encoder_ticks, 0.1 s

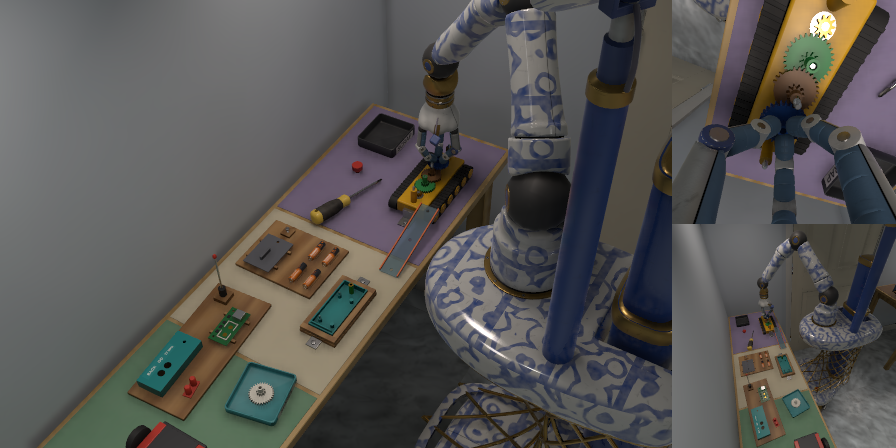R joints 59 37 24 113 -25 36 -11, 388 -268 845, 0 0 -100, 99 -12 -1, 5, tips 0 -12 146, 9 5 146, -8 5 146. Torso joints 530. Base. Camera -288 1042 2102, 42 -57 -70, -84 -55 -6
2720,2464,2327,3335,1763,2456,1921,5,0,-12,146,9,5,146,-8,5,146,530,0,0,2048

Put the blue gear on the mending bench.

2733,2437,2343,3332,1783,2486,1905,0,0,-4,142,0,-1,141,-1,1,141,530,0,0,2048
